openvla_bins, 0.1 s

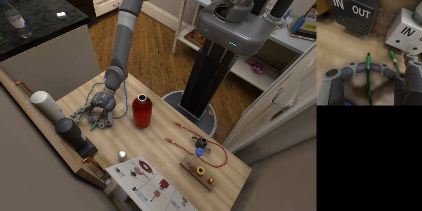R -322 91 839, -46 86 22, -88 -48 2, 6, tips 0 -18 160, 30 102 174, 0 12 161, -30 114 166. Camera 792, 8 -53 -84

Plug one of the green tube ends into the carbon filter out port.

131 121 119 128 128 128 0 128 129 127 128 129 126 128 128 128 128 128 128
